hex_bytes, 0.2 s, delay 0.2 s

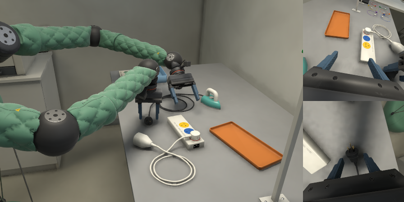R -13 578 987, 0 100 -5, -100 0 2, 60. L 154 525 1041, 26 61 -75, -95 0 -32, 93. Camera 610, 0 46 89, 100 0 0

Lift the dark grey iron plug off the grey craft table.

7FF80582C800800800758800800800800800800288
